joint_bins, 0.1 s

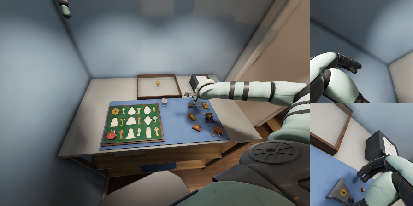R joints 38 89 -55 116 62 -77 116, 439 -439 64, 0 0 -100, 78 -62 0, 52, tips 13 7 104, 20 72 105, 5 71 105. L joints 150 42 -102 83 132 -100 100, 479 27 515, 13 15 -98, -98 -10 -15, 81, tips 13 10 103, 18 -89 104, 3 -90 105. Torso joints 288. Base. Head -22 45. Camera 110 -33 563, 60 -27 -76, -38 -93 3

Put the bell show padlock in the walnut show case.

127 126 128 127 126 129 128 156 128 130 128 128 126 128 128 126 128 128 128 128 128 128 128 128 255 128 128 128 128 128 128 128 128 128 128 128 128 128 128 128
